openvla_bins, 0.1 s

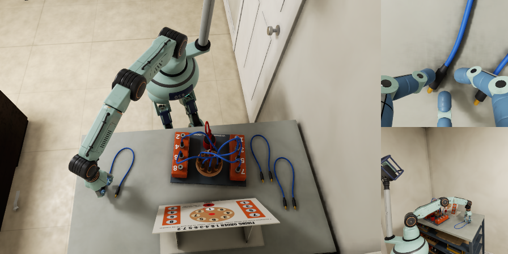R -383 260 1213, 1 47 88, 92 34 -19, 27, tips 0 -21 146, 19 11 147, -18 11 147. Base. Camera 1213, 0 -49 -87

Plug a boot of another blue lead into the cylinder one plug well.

128 130 132 128 128 128 49 128 128 128 128 128 128 128 128 128 128 128 128
